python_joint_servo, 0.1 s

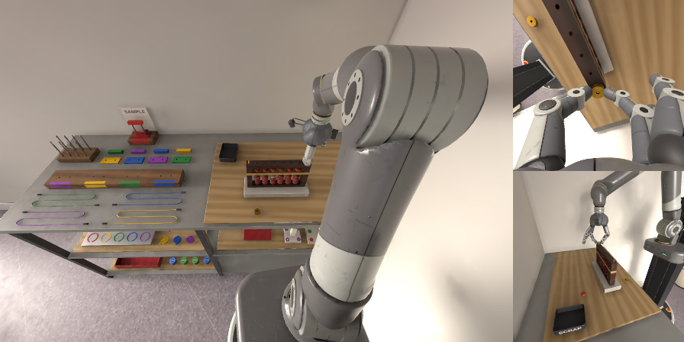R joints 17 14 -1 106 -19 70 -2, 531 -145 214, 0 0 -100, 83 -56 0, 18, tips 0 -23 175, 30 95 176, 0 19 178, -30 105 172. Torso joints 757. Base. Camera 17 144 773, 65 -10 -76, -15 -99 0
arm.servo_j([0.289, 0.251, -0.014, 1.857, -0.327, 1.213, -0.043])
arm.gripper.move(0.018)
arm.move_thumb(0.000, -0.023, 0.175)
arm.move_index(0.030, 0.095, 0.176)
arm.move_middle(0.000, 0.019, 0.178)
arm.move_ring(-0.030, 0.105, 0.172)
torso.move(0.757)
base.move(0.000, 0.000, 0.000)

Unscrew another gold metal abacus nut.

arm.servo_j([0.365, 0.251, 0.076, 1.858, -0.354, 1.213, -0.436])
arm.gripper.move(0.003)
arm.move_thumb(0.000, -0.013, 0.172)
arm.move_middle(0.000, 0.003, 0.172)
arm.move_ring(-0.030, 0.109, 0.170)
